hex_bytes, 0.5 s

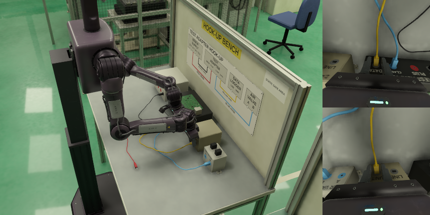R 174 1179 1205, 19 98 8, -36 0 93, 29. L 110 1178 1375, 19 98 7, -36 0 93, 29. Base. Camera 1237, 0 61 79, 100 0 0

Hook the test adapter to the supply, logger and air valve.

8108046B185680C945BD18258236AD7B87F86A6BD17FC8007FE
